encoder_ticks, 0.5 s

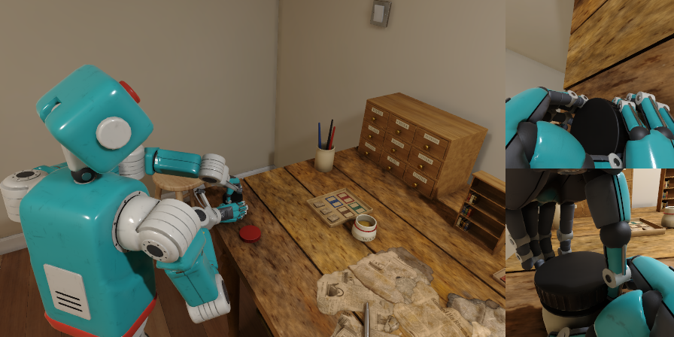R joints 13 12 -32 110 -49 -69 127, 409 -115 780, 85 21 -49, 32 -94 14, 51, tips 11 0 82, 14 61 83, 3 62 82, -8 60 80, -18 60 72. L joints 89 -9 -94 68 47 -74 77, 407 -117 807, 0 1 -100, -99 13 0, 48, tips 13 -6 82, 14 -64 83, 1 -64 83, -9 -60 80, -18 -61 71. Torso joints 252. Camera -308 -426 1403, 80 28 -54, 32 -95 -1
2197,2188,1687,3301,1494,1265,3495,51,11,0,82,14,61,83,3,62,82,-8,60,80,-18,60,72,3065,1949,981,2826,2582,1204,2922,48,13,-6,82,14,-64,83,1,-64,83,-9,-60,80,-18,-61,71,252

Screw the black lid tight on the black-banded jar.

2197,2188,1688,3298,1499,1270,3501,37,14,48,64,13,32,78,3,46,80,-7,51,80,-26,56,73,3053,2045,1006,2867,2703,1406,2529,32,13,-51,60,13,-37,82,3,-47,81,-7,-51,80,-18,-60,72,252
